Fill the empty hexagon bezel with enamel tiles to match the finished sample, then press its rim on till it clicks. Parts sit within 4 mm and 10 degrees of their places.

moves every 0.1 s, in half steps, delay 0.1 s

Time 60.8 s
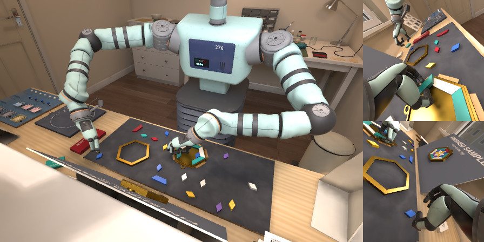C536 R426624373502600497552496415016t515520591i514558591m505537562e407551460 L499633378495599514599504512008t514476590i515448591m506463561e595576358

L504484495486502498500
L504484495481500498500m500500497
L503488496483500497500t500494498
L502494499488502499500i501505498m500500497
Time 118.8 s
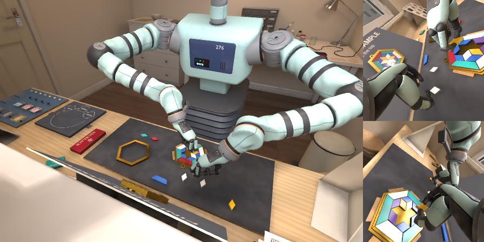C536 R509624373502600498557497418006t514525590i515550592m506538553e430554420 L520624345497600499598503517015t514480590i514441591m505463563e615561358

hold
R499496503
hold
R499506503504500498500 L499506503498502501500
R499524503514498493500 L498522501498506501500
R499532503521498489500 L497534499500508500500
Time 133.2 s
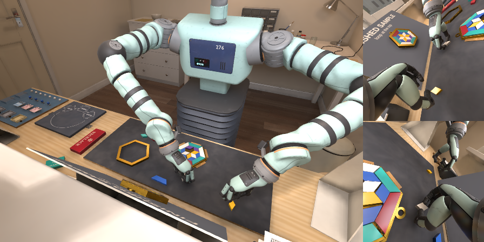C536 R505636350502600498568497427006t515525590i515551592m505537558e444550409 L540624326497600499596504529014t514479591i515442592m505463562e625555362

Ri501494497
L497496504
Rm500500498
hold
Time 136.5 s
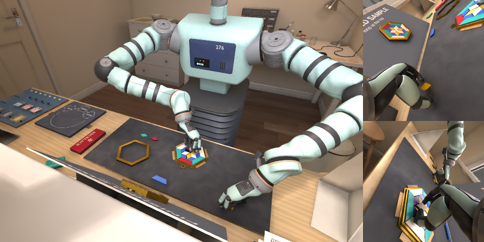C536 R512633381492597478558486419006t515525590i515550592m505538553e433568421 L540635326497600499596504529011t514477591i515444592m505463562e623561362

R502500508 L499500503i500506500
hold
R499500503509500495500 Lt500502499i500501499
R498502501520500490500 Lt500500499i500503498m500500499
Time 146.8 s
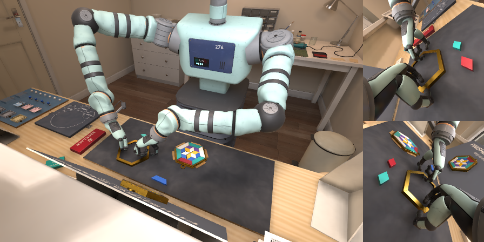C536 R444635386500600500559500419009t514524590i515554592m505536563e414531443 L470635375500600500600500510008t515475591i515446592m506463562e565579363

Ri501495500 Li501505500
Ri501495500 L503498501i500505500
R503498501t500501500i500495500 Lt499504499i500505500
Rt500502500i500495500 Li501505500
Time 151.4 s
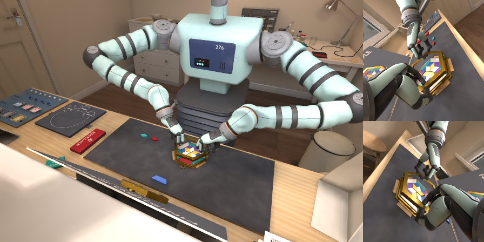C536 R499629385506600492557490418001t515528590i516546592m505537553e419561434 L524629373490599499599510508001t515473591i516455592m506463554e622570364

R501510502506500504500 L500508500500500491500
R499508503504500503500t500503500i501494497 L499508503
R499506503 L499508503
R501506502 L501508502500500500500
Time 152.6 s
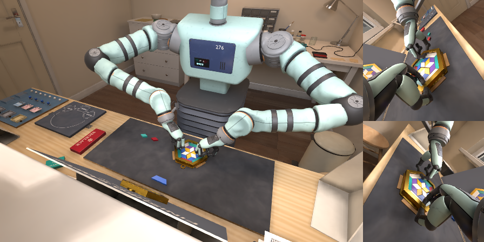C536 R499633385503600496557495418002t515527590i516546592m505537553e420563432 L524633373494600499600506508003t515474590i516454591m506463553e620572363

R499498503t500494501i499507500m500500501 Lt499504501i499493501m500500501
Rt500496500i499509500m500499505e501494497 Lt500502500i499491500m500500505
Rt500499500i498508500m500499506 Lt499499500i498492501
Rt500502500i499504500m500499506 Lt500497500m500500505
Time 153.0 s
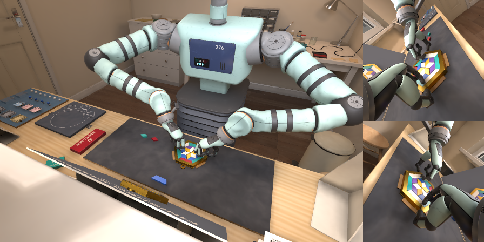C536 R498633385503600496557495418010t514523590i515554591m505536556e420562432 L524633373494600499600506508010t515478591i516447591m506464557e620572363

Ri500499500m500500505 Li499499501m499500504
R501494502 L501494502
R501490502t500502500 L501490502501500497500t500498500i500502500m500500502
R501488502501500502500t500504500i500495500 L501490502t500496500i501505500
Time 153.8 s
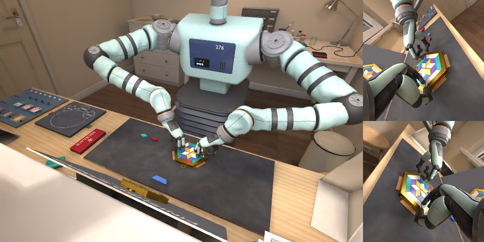C536 R498632385502600497557496418003t515528591i515550592m505536562e420560431 L524632373496600500600504508002t515472591i515450592m505464562e619571363

R501502502t500502500i501495500 L502500504t500498500i501505500
R501502502t500503500i501495500 L502502504t500496500i501505499
R501502502t500504500i500498500 L501504502t500496500
R499506503t500504500i500500499 L501506502t500496500i500501499
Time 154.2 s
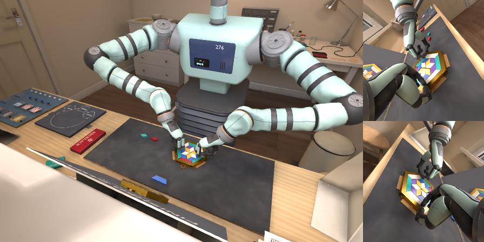C536 R499632385502600497557496418000t515531591i516545592m505536562e421561431 L524632373496600500600504508000t515469591i516455592m505464562e619571363

R499508503t500504500i500501500 L501508502t500496500
R499510503t500504500 L500510500
R501510502 L500510500t500497501
Rt501499500i500499500 Li500501500
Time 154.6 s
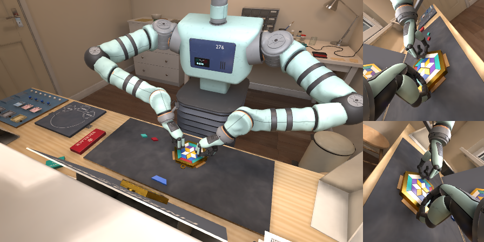C536 R498633385503600497557496418000t514534590i516547591m505536562e421561432 L524633373496600500600504508000t514466589i516454592m505464562e619572363

Rt501500499i500497498m500500499
Rt501501499i500495497m500500497 Lt501498501
Lt501501500i500502499
R498502501t501502500i501496498m500500497 L498506501t501499499i501504497m500500498
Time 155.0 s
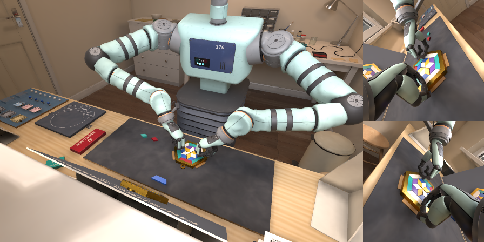C536 R499633385503600497557496418000t514535588i516546591m506536560e421562431 L524633373496600500600504508000t514465589i516454592m505464562e619572363

R498492501m500500497 L498494501m500500497
R496474505t501501501m500500498 L504476500m500500498
R483446515t501497501i500500499m499500500 L521446498t500502501i500500499
R468424530t500490503i499509501m500500503 L541424497t500509503i499491501m500500502
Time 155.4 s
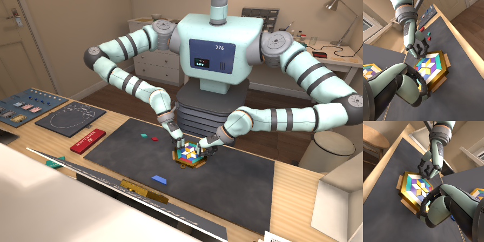C536 R497630385503600497557496418000t515535589i516545590m506536557e419557433 L525630372496600500600504508000t515465589i516456590m505464560e622567363

R452416542t499486502i498513501m500500502 L563418492t499513501i498486501
R442420550t499488501i498512501m500500502e463412573 L576422490t499512501i498488501
R450442543m500500503 L563442492m500500501
R464468530 L544466493
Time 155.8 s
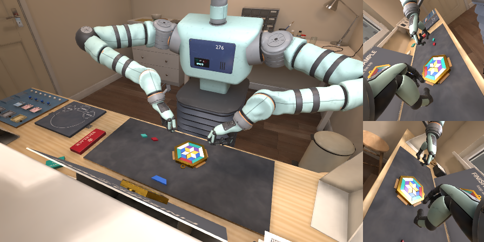C536 R487613394502600496557495418012t514522590i514557591m505536560e411540448 L539613371496600499600505508012t514478590i515443592m505464562e636548369

R477484516 L526484494
R488492508t500499500 L514492497
R496496505
R500496504 L503496501
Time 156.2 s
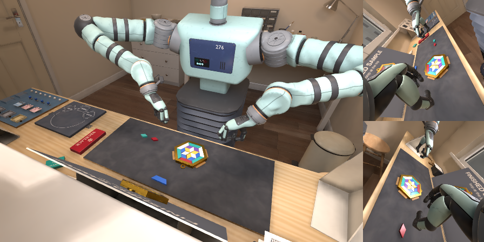C536 R482610398503600497557496418015t514520590i514559592m505536562e409537453 L544610369496600500600504508014t514480591i514442592m505464562e639544372

hold
hold
hold
hold
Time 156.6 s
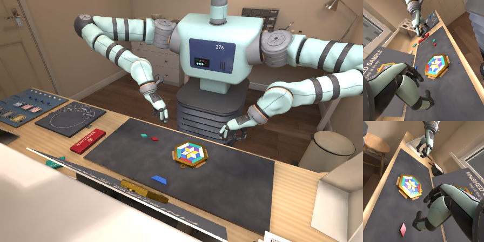C536 R482610398503600497557496418015t514520590i514559592m505536562e409537453 L544610369496600500600504508014t514480591i514442592m505464562e639544372

hold
hold
hold
hold
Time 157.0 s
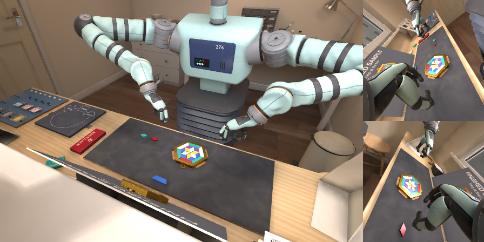C536 R482610398502600497557496418015t514520590i514559592m505536562e409537453 L544610369496600500600504508014t514480591i514442592m505464562e639544372

hold
hold
hold
hold
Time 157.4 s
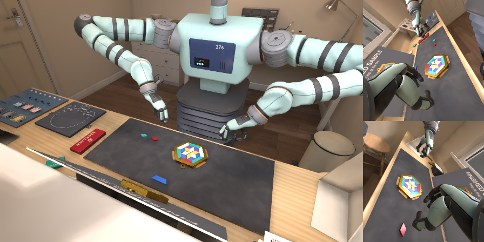C536 R482610398502600497557496418015t514520590i514559592m505536562e409537453 L544610369496600500600504508014t514480591i514442592m505464562e639544372

done
